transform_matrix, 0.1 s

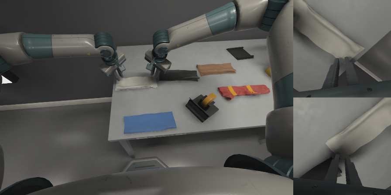R 631 -104 905, 32 2 -95, 68 69 24, 18. L 633 105 905, 31 -2 -95, -68 69 -24, 18. Base. Head -6 54. Camera 129 -7 1386, 58 -6 -82, -10 -100 0
right matrix: -0.664 0.678 0.315 0.631 0.719 0.694 0.023 -0.104 -0.203 0.242 -0.949 0.905; gripper: 0.018
left matrix: -0.663 -0.679 0.315 0.633 -0.721 0.693 -0.024 0.105 -0.202 -0.242 -0.949 0.905; gripper: 0.018
base: 0.000 0.000 0.000
head: -0.099 0.949

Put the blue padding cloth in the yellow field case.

right matrix: -0.501 0.761 0.411 0.634 0.845 0.532 0.046 -0.105 -0.184 0.371 -0.910 0.906; gripper: 0.015
left matrix: -0.506 -0.755 0.418 0.636 -0.842 0.537 -0.051 0.104 -0.186 -0.377 -0.907 0.906; gripper: 0.015
